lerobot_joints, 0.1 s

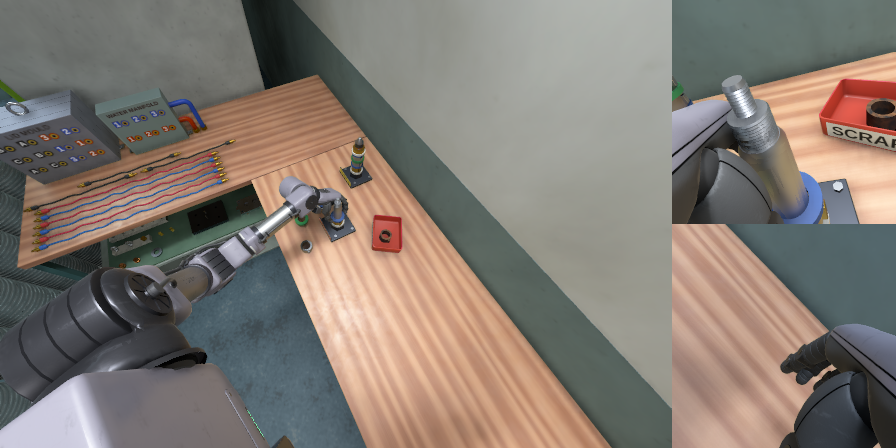R joints -44 44 119 11 -36 35, 291 -413 102, 0 0 -100, 100 0 0, 96, tips 15 -12 123, 26 105 124, 5 106 125, -16 106 122, -40 102 103. L joints 5 27 87 47 -54 -1, 512 380 88, 2 -33 -94, -100 -1 -2, 47, tips 14 -15 125, 23 -77 125, 5 -75 126, -12 -42 56, -28 -40 51. Torso joints 635. Base. Head 48 62. Camera 203 47 879, 31 34 -89, 74 -67 0
{"right_j1.pos": -43.9, "right_j2.pos": 44.3, "right_j3.pos": 119.0, "right_j4.pos": 10.9, "right_j5.pos": -36.1, "right_j6.pos": 35.1, "right_grip.pos": 100, "right_thumb_x.pos": 15.0, "right_thumb_y.pos": -12.0, "right_thumb_z.pos": 123.1, "right_index_x.pos": 25.9, "right_index_y.pos": 105.4, "right_index_z.pos": 124.4, "right_middle_x.pos": 5.0, "right_middle_y.pos": 106.3, "right_middle_z.pos": 125.3, "right_ring_x.pos": -16.1, "right_ring_y.pos": 106.2, "right_ring_z.pos": 121.7, "right_little_x.pos": -39.7, "right_little_y.pos": 102.0, "right_little_z.pos": 103.2, "left_j1.pos": 4.7, "left_j2.pos": 26.8, "left_j3.pos": 86.7, "left_j4.pos": 46.8, "left_j5.pos": -53.7, "left_j6.pos": -1.0, "left_grip.pos": 48, "left_thumb_x.pos": 14.4, "left_thumb_y.pos": -14.6, "left_thumb_z.pos": 124.6, "left_index_x.pos": 23.2, "left_index_y.pos": -77.0, "left_index_z.pos": 125.4, "left_middle_x.pos": 5.0, "left_middle_y.pos": -75.4, "left_middle_z.pos": 125.5, "left_ring_x.pos": -11.7, "left_ring_y.pos": -42.3, "left_ring_z.pos": 55.7, "left_little_x.pos": -27.6, "left_little_y.pos": -39.6, "left_little_z.pos": 51.1, "t1.pos": 635.3, "forward.pos": 0.0, "left.pos": 0.0, "turn_left.pos": 0.0, "pan.pos": 47.8, "tilt.pos": 62.3}

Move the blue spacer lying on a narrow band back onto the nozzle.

{"right_j1.pos": -43.9, "right_j2.pos": 44.3, "right_j3.pos": 119.0, "right_j4.pos": 10.9, "right_j5.pos": -36.1, "right_j6.pos": 35.0, "right_grip.pos": 100, "right_thumb_x.pos": 15.0, "right_thumb_y.pos": -12.0, "right_thumb_z.pos": 123.1, "right_index_x.pos": 25.9, "right_index_y.pos": 105.4, "right_index_z.pos": 124.4, "right_middle_x.pos": 5.0, "right_middle_y.pos": 106.3, "right_middle_z.pos": 125.3, "right_ring_x.pos": -16.1, "right_ring_y.pos": 106.2, "right_ring_z.pos": 121.8, "right_little_x.pos": -39.7, "right_little_y.pos": 102.0, "right_little_z.pos": 103.2, "left_j1.pos": 4.4, "left_j2.pos": 27.2, "left_j3.pos": 87.8, "left_j4.pos": 46.7, "left_j5.pos": -54.2, "left_j6.pos": -0.1, "left_grip.pos": 49, "left_thumb_x.pos": 15.4, "left_thumb_y.pos": -14.6, "left_thumb_z.pos": 124.6, "left_index_x.pos": 23.2, "left_index_y.pos": -78.0, "left_index_z.pos": 125.4, "left_middle_x.pos": 5.0, "left_middle_y.pos": -76.4, "left_middle_z.pos": 125.5, "left_ring_x.pos": -11.5, "left_ring_y.pos": -42.0, "left_ring_z.pos": 56.3, "left_little_x.pos": -27.3, "left_little_y.pos": -39.3, "left_little_z.pos": 51.6, "t1.pos": 635.4, "forward.pos": 0.2, "left.pos": 0.0, "turn_left.pos": 0.0, "pan.pos": 47.6, "tilt.pos": 62.3}
